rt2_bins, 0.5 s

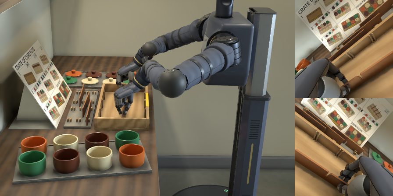R 467 -122 49, 4 2 -100, 100 2 4, 3, tips 15 38 124, 23 56 125, 7 56 126, -10 43 56, -22 42 50. L 461 165 57, 5 3 -100, -100 -2 -5, 0, tips 15 -39 124, 16 -57 126, 7 -45 62, -10 -42 56, -22 -41 51. Base. Camera 374 1788 762, -1 -93 -37, -100 0 2

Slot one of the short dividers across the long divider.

0 128 128 128 128 128 128 217 128 125 128 128 131 128 128 132 128 128 127 133 128 126 132 128 128 128 128 128 128 241 128 132 128 127 125 128 128 130 134 128 129 133 128 130 132 128 128 128
